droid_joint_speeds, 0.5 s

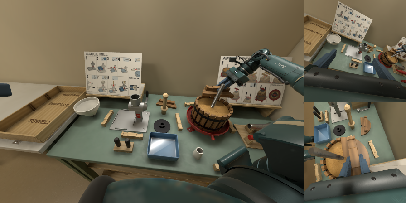R joints 94 86 -90 59 -57 91 -85, 408 -591 248, 29 49 -82, 86 -52 0, 24. L joints 76 71 -24 140 -85 78 49, 359 185 463, 70 -49 -52, -47 -86 18, 110. Torso joints 364. Base. Head -24 40. Camera 107 -35 562, 70 -31 -64, -41 -91 0

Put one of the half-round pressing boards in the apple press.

[-0.04, 0.02, -0.01, 0.14, 0.02, -0.10, 0.08, 1.00, 0.00, 0.00, 0.00, 0.00, 0.00, 0.00, 0.00, 0.00, 0.000, 0.000, 0.000, 0.000, 0.00, 0.00]
